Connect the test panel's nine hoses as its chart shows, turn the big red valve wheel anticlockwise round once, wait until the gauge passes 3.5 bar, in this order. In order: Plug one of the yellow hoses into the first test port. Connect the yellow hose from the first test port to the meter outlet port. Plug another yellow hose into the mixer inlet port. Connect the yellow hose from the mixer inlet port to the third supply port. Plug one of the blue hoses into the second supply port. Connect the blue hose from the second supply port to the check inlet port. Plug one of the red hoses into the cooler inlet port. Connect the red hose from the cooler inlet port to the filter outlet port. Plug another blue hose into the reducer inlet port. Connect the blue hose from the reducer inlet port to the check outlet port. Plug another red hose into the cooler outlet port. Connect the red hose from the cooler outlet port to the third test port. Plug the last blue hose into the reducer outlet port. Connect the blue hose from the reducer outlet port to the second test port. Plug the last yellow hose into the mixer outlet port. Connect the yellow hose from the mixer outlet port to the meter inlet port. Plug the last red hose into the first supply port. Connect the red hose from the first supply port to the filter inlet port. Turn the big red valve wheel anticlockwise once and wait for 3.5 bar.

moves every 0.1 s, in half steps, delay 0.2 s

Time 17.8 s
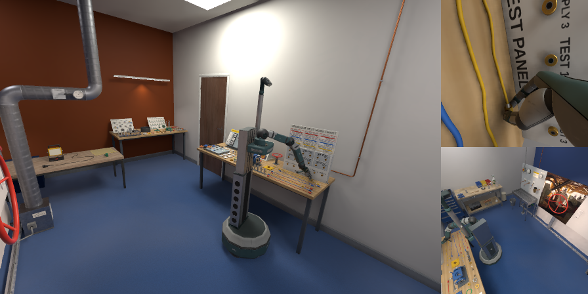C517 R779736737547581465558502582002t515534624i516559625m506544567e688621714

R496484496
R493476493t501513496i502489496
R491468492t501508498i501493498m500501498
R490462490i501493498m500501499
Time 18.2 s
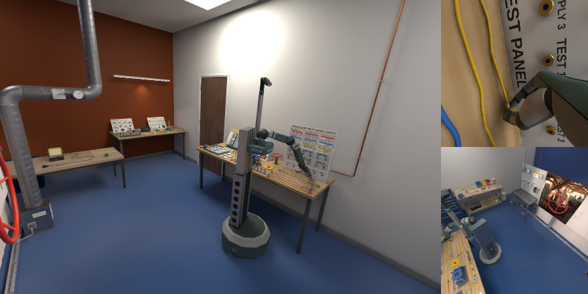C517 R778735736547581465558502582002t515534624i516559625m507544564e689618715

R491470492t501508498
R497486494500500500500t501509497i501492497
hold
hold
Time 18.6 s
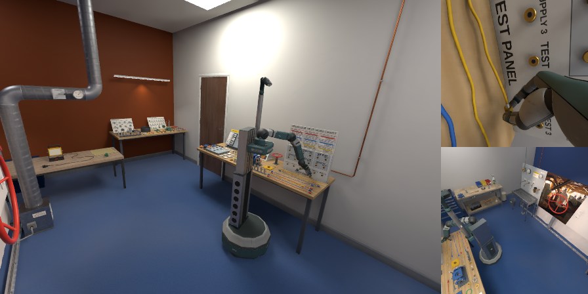C517 R776728735547581465558502582004t515534624i516560625m507545562e691609715

Ri501492498
hold
R497498500499498501500
R496496501493494502500
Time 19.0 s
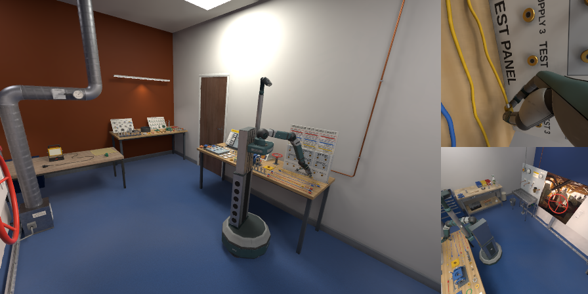C517 R776727734547581465558502581004t515534624i516560625m507545562e691608714

R493494504487488502500
R490494507482482502500
R486492509476476502500
R480490509472470503500
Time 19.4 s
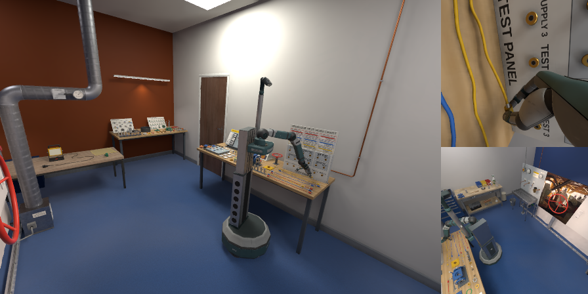C517 R775727735548579463554506584004t515534624i516560625m507545562e691607715

R479488510469466503500
R478488512469464503500
R478488512469462503500
R479488510469462503500
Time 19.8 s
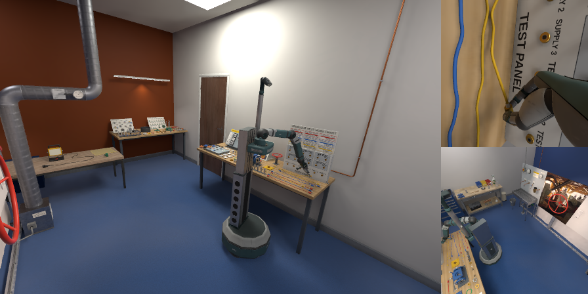C517 R771724737557570458531528591004t515534624i516560625m507545562e690601718

R479488507469462503500
R479486507470462505500
R478488509470460505500
R479488510470460505500
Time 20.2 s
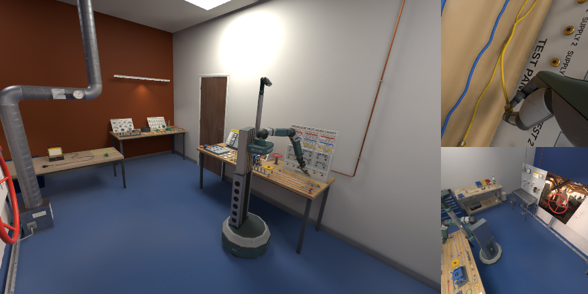C517 R767721739568562461504550586004t515534624i516560625m507545562e689596720

R477488506473460505500
R480486506473460505500
R479488507473458505500
R479486507476458505500
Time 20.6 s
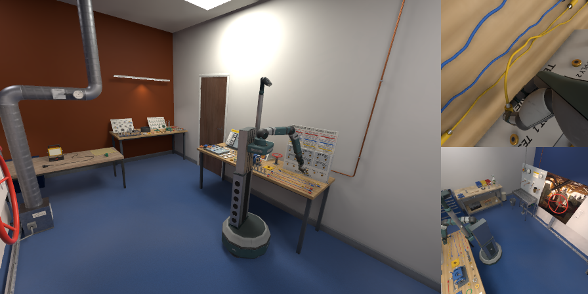C517 R763719741576557469481565573004t515534624i516560625m507545562e688593722

R482488507476458505500
R487490510479460505500
R500496517485468505500
R517508525492480503500
